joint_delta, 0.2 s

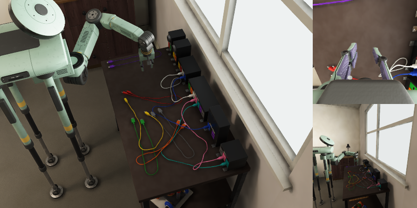R joints -61 109 80 118 76 99 39, 642 34 91, 2 19 -98, 99 -13 0, 43. Torso joints 541. Base. Camera 264 -1368 1483, 19 61 -77, 95 -32 -3

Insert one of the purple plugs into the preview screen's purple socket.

R461519508519465503337500
